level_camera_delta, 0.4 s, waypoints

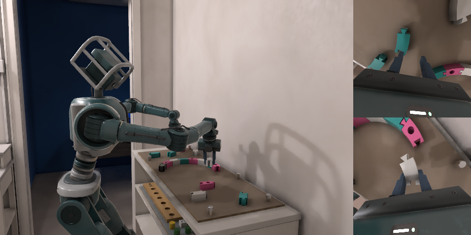R 171 425 1383, 5 98 21, 97 0 -25, 32. L -14 438 1719, 1 100 0, 83 -1 -56, 44. Base. Camera 512, 0 14 99, 100 0 0

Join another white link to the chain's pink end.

R514504523500500499490 L478505523501510501500 B500500500
